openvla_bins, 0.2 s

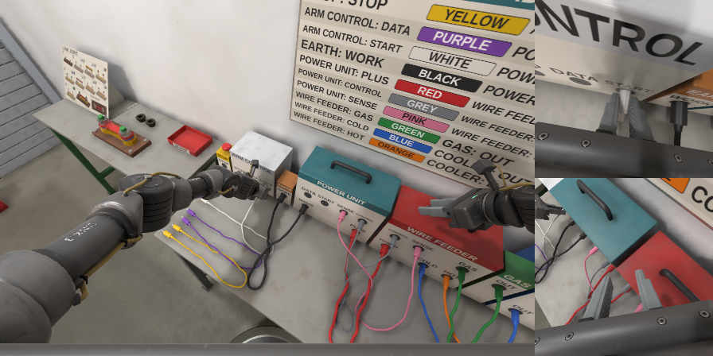R 412 74 587, -28 11 95, 88 -37 30, 34. L -18 44 939, 32 9 94, 85 41 -33, 15. Base. Head 0 51. Camera 820, 0 -62 -78

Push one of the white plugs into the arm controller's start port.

128 128 128 128 128 128 80 128 128 128 128 128 128 73 128 128 128 128 128
